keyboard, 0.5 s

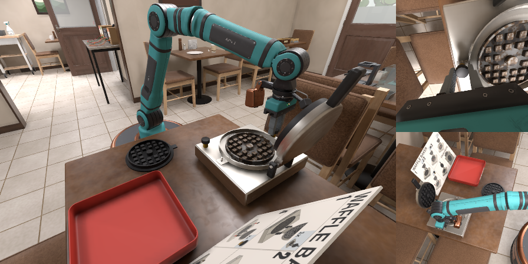R 269 349 552, 0 100 0, -80 0 -60, 28. Camera 1200, -1 54 84, 100 2 0

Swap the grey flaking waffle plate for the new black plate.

> a1 f1 w1 e39 z15
